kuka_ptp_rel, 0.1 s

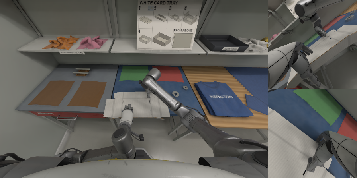R joints 33 20 -37 102 30 -105 49, 573 -112 20, -44 -2 -90, 90 3 -44, 28, tips 15 20 122, 17 81 123, 7 47 80, -11 43 71. L joints 7 20 -76 130 -42 -94 66, 376 25 47, 32 -1 -95, -95 6 -32, 104, tips 9 10 133, 25 -110 136, 7 -112 135, -11 -113 131. Torso joints 724. Base. Head 0 50. Camera 131 0 638, 64 0 -77, 0 -100 0

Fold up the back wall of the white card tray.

R: SET_index({index_x -0.1, index_y -1.0, index_z 0.2})
L: PTP_REL {A1 0.14, A2 -0.36, A3 0.03, A4 0.68, A5 -0.01, A6 -0.79, A7 -0.72}
